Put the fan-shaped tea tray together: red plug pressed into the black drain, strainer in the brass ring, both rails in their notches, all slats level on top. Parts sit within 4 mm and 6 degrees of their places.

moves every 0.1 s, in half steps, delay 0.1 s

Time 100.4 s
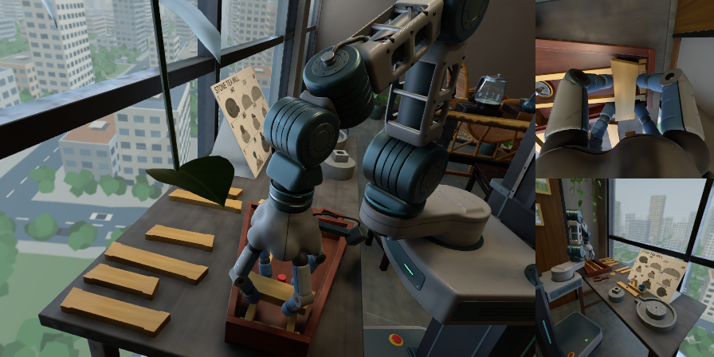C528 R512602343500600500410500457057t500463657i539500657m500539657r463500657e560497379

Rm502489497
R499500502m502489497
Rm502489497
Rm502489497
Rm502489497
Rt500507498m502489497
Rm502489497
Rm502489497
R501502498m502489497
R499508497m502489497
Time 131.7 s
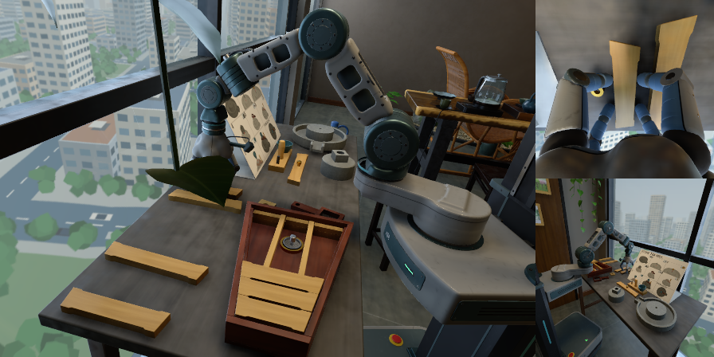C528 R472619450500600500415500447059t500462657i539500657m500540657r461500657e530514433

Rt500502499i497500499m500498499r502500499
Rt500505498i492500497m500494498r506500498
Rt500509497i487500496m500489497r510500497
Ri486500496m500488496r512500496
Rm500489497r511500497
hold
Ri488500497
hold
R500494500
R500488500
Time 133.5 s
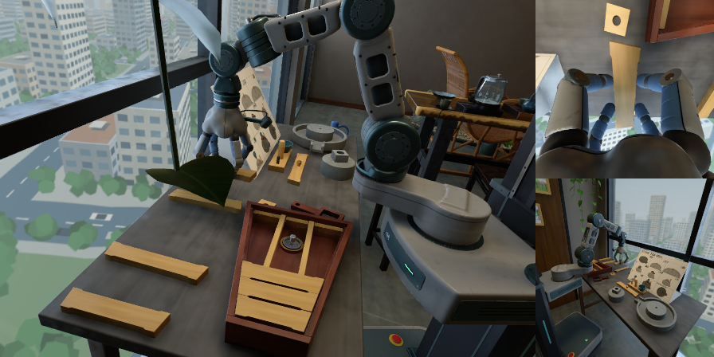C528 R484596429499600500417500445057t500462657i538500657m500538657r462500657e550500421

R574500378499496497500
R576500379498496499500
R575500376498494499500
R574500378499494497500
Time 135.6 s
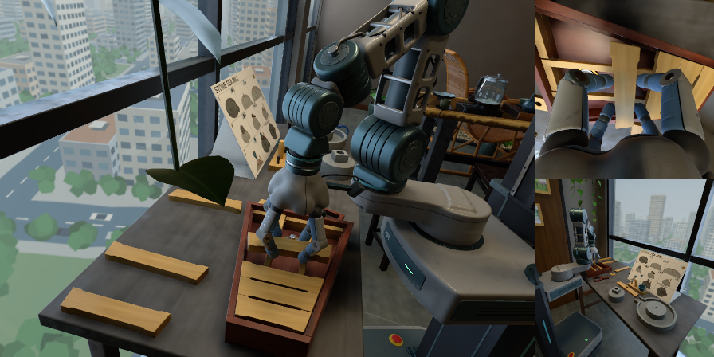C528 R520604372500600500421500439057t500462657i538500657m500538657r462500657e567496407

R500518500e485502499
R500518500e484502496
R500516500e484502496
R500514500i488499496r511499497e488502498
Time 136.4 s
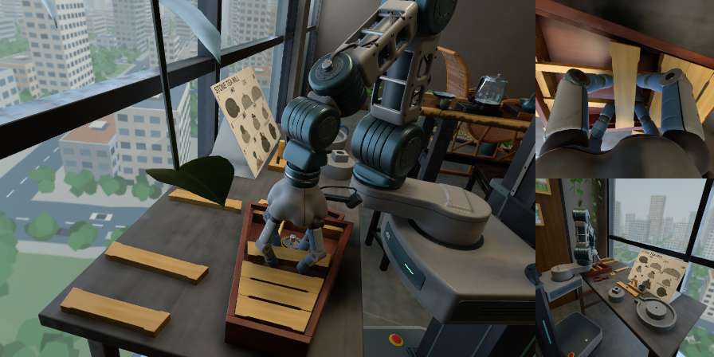C528 R520608372500600500421499439059t500462657i539500657m500539657r461500657e563496406

Rt500497500i503500500m500503500r497500500
hold
hold
Rt500499500
Rt500499500i501500500r499500500
Rt500499500
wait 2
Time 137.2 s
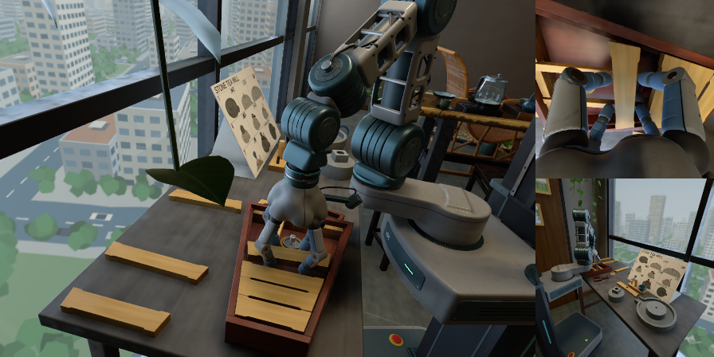C528 R520608372500600500421499439065t500458657i543500657m500542657r458500657e563496406

R499496504487498502500t500499500
R500492506471498504500e523500553
R501490509462500505500e526500563
R503492503463502503500e519502552
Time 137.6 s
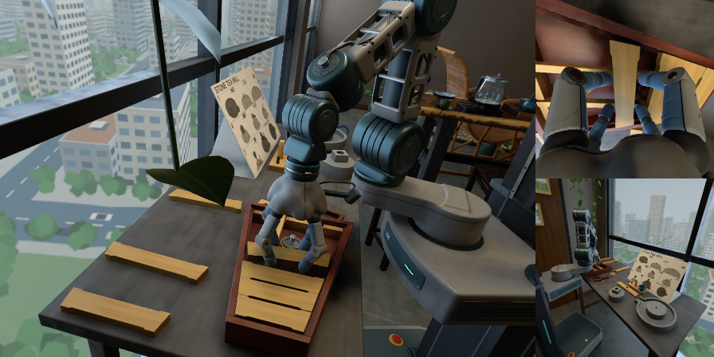C528 R519607373497598480421485440066t500457657i543500657m500542657r458500657e567496415

R498496489476504502500e506502525
R495498479491508501500e494502504
R493500472498512499500
R492500474500514500500
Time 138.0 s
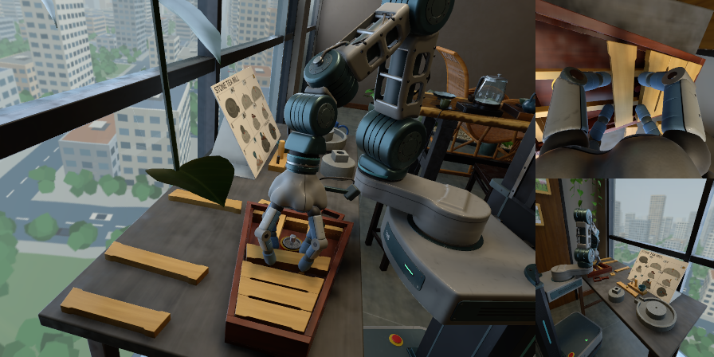C528 R519606368495596473418481447066t500457657i543500657m500542657r458500657e567497417

R494500483500510500500
R497500490t500500501m500501501r499500501
R499500497500502500500
Re497502508
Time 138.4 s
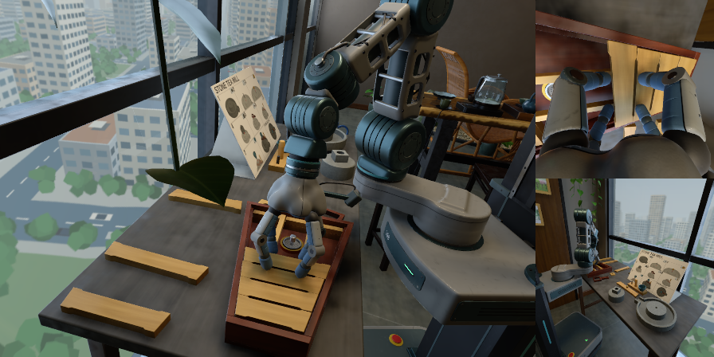C528 R518606366494596473416481450067t500457658i543500657m500543657r457500658e566497416

hold
hold
hold
R500488500
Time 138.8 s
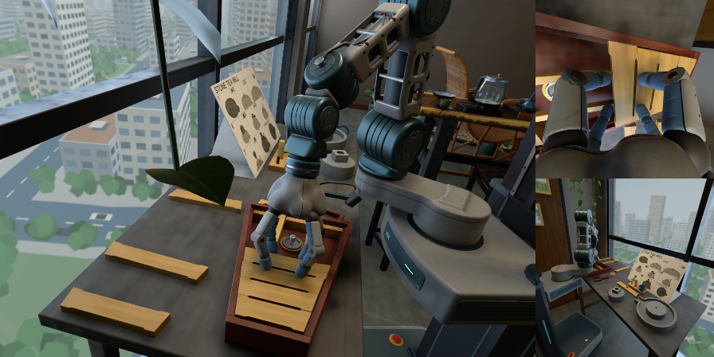C528 R518606366494596474416481450067t500457658i543500657m500543658r457500658e565497417

R498476499504500499500t500499499i501500500m500501499r499500499
R497468497511500498500m500501500r499500500
R489468494521498495500t500499500
R463478484525498494500
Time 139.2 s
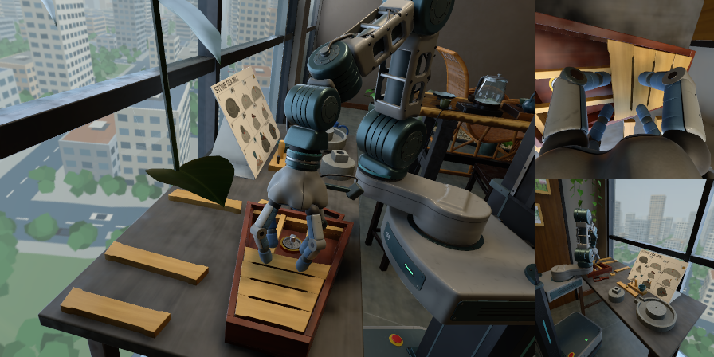C528 R517600366496598481416486448069t500456657i544500657m500544657r456500658e567497416

R433492474528498493500
R398500463525498494500
R377502457518500496500
R367502456511502500500
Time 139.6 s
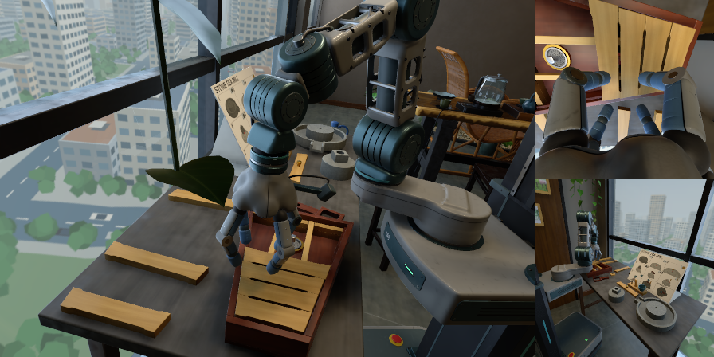C528 R498599359500600498416499446070t500456658i544500657m500544658r456500658e549501399

R364502457
R364500457
R364502457
R366504458
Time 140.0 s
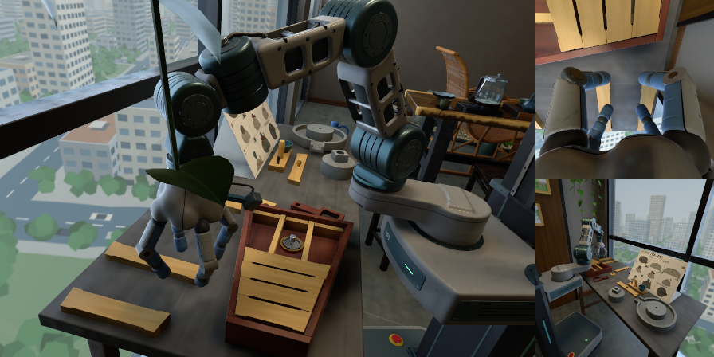C528 R469599350501600500416501446070t500456658i544500657m500544658r456500658e529513384

R374508461499502502500
R400524470
R431538479
R464540489
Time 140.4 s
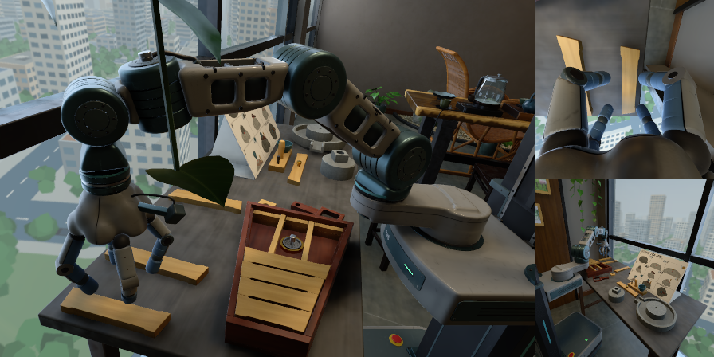C528 R449604343501600500415501447070t500456658i544500657m500544658r456500658e513531373

R485536495
R496524499
R500514500
hold
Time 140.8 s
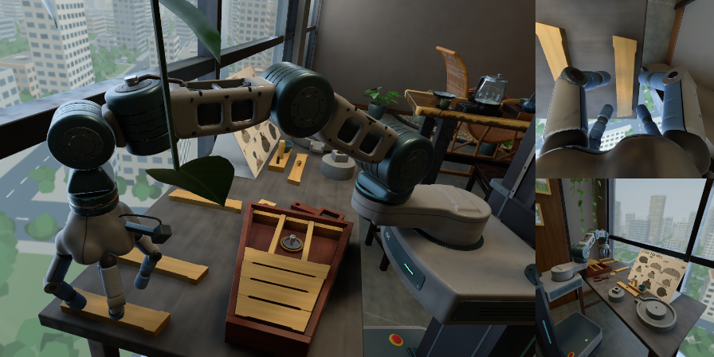C528 R447609342500600500415500447070t500456658i544500657m500544658r456500658e512534372

hold
hold
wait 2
R499512502
R499524502
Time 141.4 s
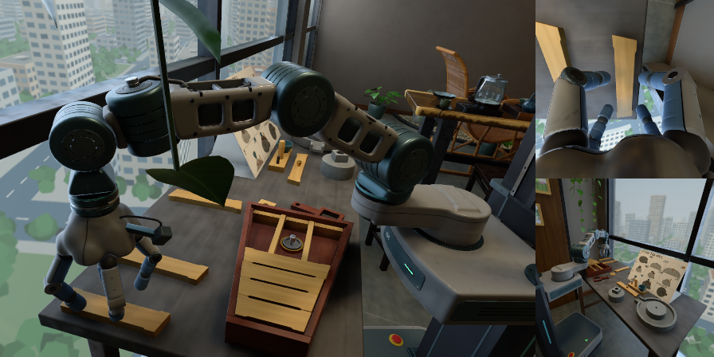C528 R447610343500600500415500447070t500456658i544500657m500544658r456500658e512534372

R500534500
R500536500
R500530500e496516505
R500522500
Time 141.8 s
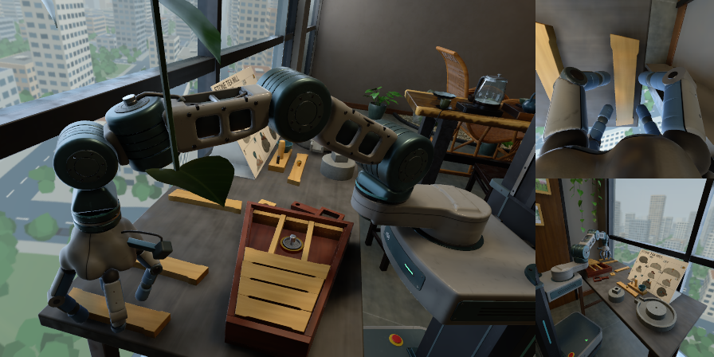C528 R447618343500600500415500447070t500456658i544500657m500544658r456500658e511537372

hold
R500504500
R500500500
Rt500506500i495500500m500495500r506500500
hold
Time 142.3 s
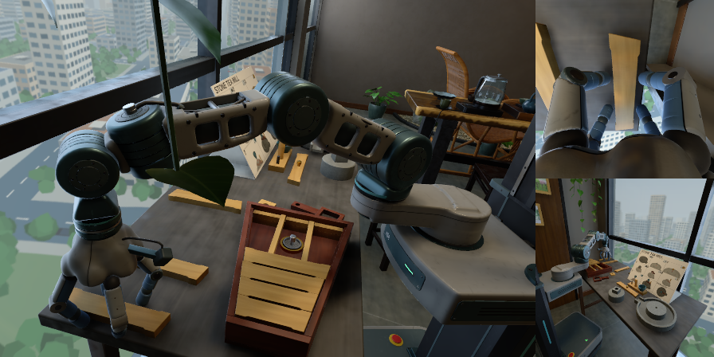C528 R447619343500600500415500447069t500456658i544500657m500544658r456500658e511538372

Rt500506500m500494500r506500500
Rt500501500i499500500m500494500r506500500
Rt500503499i497500499m500497499r504500499
Rt500506498i492500498m500492498r508500498
Rt500509497i487500496m500488496r512500496
Ri486500496m500487495r513500495
Rm500487496r512500496
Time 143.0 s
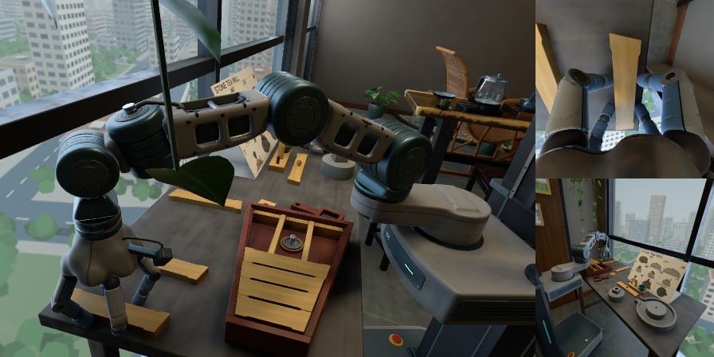C528 R447619343500600500415500447057t500463657i539500657m500538657r463500657e511538372

Rm500488496
Ri488500497
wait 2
R500476500
R502450501
R512422507
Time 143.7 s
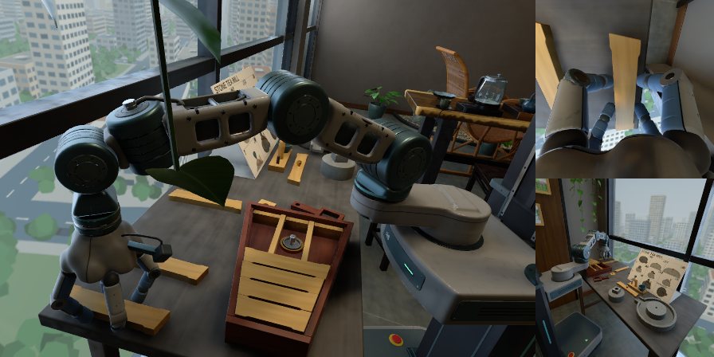C528 R447614343500600500415500447057t500463657i539500657m500538657r463500657e511536372

R527408514
R560414533500498500500
R593436549500496500500
R614466561500494500500
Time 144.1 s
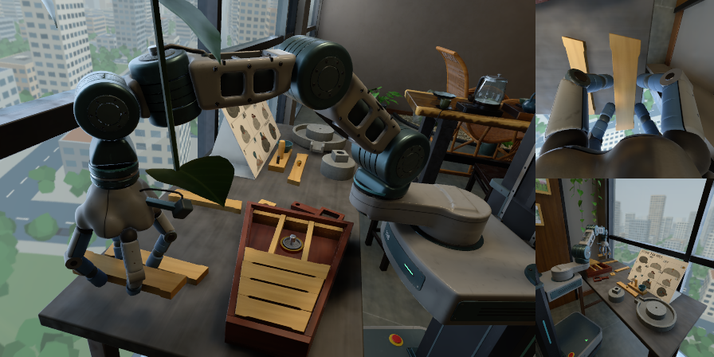C528 R461596351499600500416499445057t500463657i539500657m500538657r463500657e523518381

R624488562501494498500
R628500564
R629500566499496497500
R629500566499494497500
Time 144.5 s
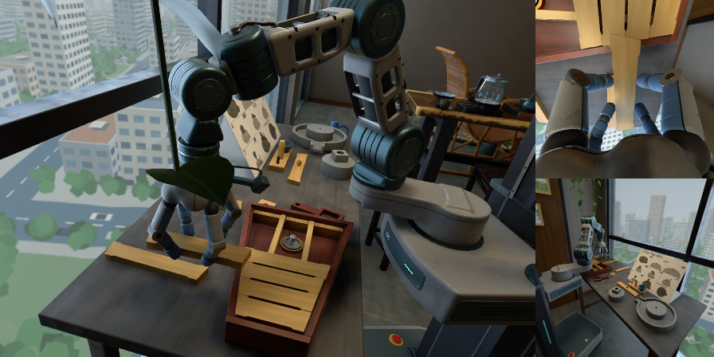C528 R485596363498600500418499443057t500463657i539500657m500538657r463500657e543503397

R629500566501494496500
R626500563501494496500
R620504561
R600514551501496498500
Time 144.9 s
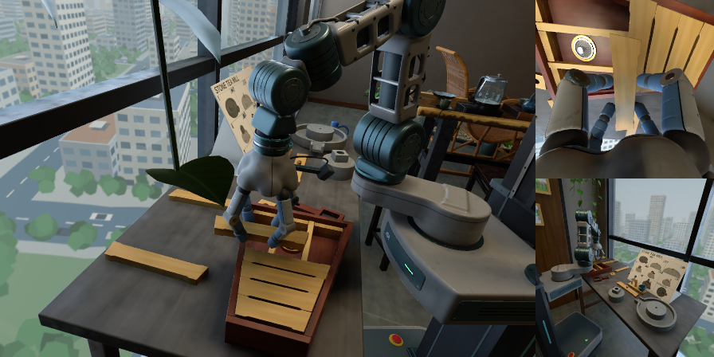C528 R511596377499600500420499440057t500463657i539500657m500538657r463500657e564497413

R574522537501496498500
R540526519
R516524508i488500496m501488496
R504518501m501488496
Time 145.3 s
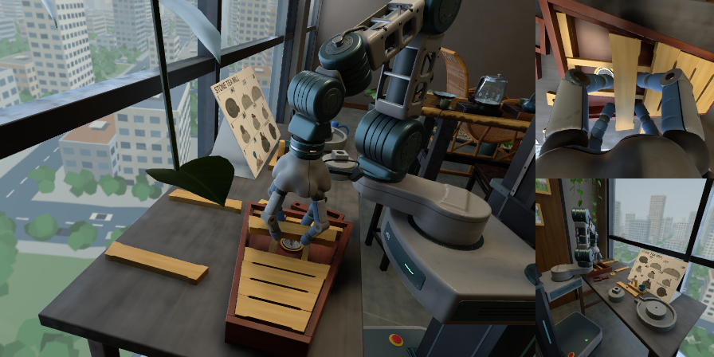C528 R521601382499600500421499439057t500463657i539500657m500538657r463500657e571496418

R500508500m501488496
R500502500m501488496
Rm501488496
Rm502488496
R500500500m502488496
Rm502488496
Rm502488496
Rm502488496
